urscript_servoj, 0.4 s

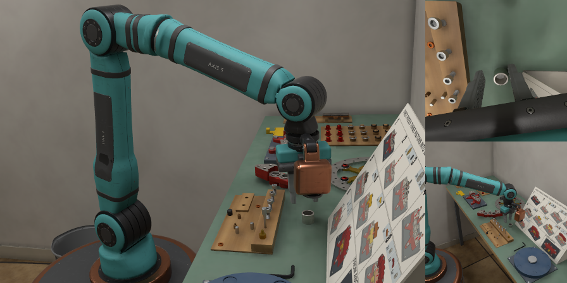R joints 26 3 108 1 69 56, 602 -267 52, 0 1 -100, 99 12 0, 37. Camera 550 -1178 505, -15 94 -32, 99 12 -9
servoj([0.4616, 0.0473, 1.8895, 0.0108, 1.2058, 0.9813])
rq_move(169)

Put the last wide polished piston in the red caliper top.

servoj([0.4801, 0.0684, 1.8713, 0.0022, 1.1976, 1.0444])
